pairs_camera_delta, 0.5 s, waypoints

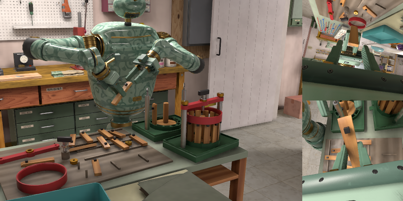R -125 -32 1346, 47 59 66, 70 20 -68, 24. L -77 -89 1381, -60 69 -40, 70 21 -68, 45. Base. Camera 570, 1 -96 -26

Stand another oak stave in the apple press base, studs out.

R: position x=+0 y=+1 z=+0 rotation rx=+0.0 ry=-0.2 rz=-0.1 grip=-24 | L: position x=-14 y=+21 z=-9 rotation rx=-1.0 ry=-0.7 rz=+0.2 | base forward=+0 left=+0 turn_left=+0.0
